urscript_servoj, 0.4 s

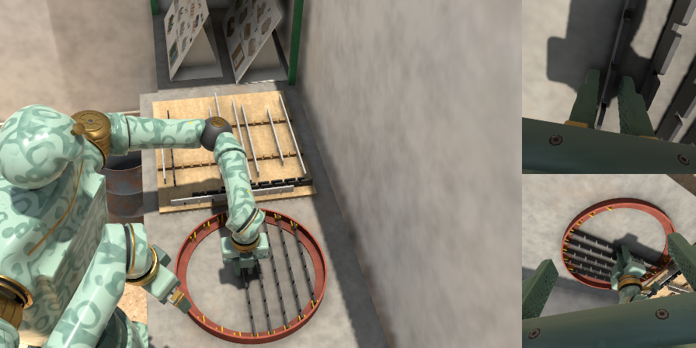R joints 131 47 -84 120 156 -106 49, 370 -129 311, 10 26 -96, -89 45 3, 110. L joints 85 31 -85 100 115 -110 34, 479 119 25, -1 0 -100, 94 34 -1, 20. Torso joints 301. Base. Camera 612 -595 1176, -9 67 -74, 98 17 3
servoj([2.2882, 0.8162, -1.4629, 2.0917, 2.7246, -1.8511, 0.8536]) # right
rq_move(0) # right
servoj([1.4895, 0.5393, -1.4777, 1.7510, 2.0012, -1.9285, 0.5977]) # left
rq_move(209) # left
set_torso([0.301])
set_base([0.000, 0.000, 0.0000])

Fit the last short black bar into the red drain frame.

servoj([2.2901, 0.8146, -1.4626, 2.0906, 2.7261, -1.8513, 0.8548]) # right
servoj([1.5883, 0.5767, -1.4613, 1.7999, 2.1393, -2.0036, 0.6492]) # left
set_base([0.000, 0.000, 0.0001])
